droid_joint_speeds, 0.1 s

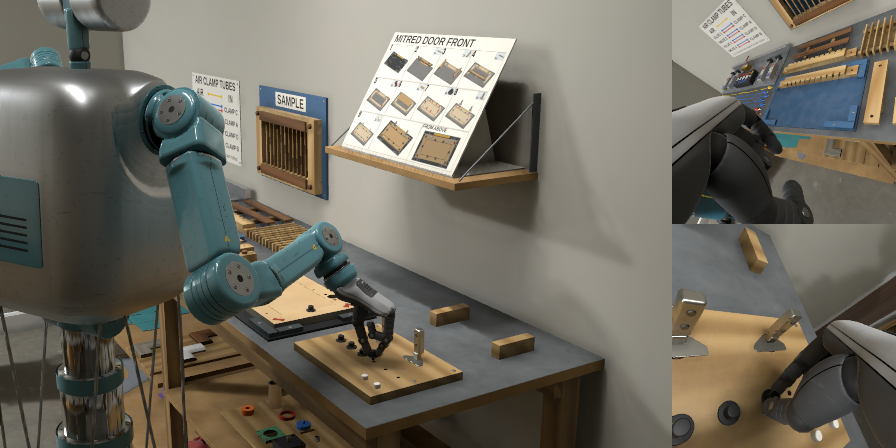R joints -29 28 18 124 -3 -90 80, 234 -496 27, 0 0 -100, 18 -98 0, 0, tips 15 35 124, 16 57 125, 6 44 70. L joints 23 80 -2 136 62 -93 62, 382 382 316, 0 0 -100, -94 -34 0, 21, tips 16 -22 106, 17 -72 108, 7 -44 74. Torso joints 421. Base. Camera -1090 -1182 656, 84 49 -25, 50 -87 0

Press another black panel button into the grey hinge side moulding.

[0.21, 0.09, -0.09, 0.33, 0.05, -0.42, -0.15, 1.00, 0.000, 0.000, 0.000, 0.000, 0.000, 0.000, 0.000, 0.001, -0.016, 0.05, -0.02, -0.04, 0.00, -0.01, -0.02, 0.00, 0.78, 0.000, 0.000, 0.000, 0.000, 0.000, 0.000, 0.000, 0.000, 0.000, 0.000, 0.000, 0.000, 0.00]
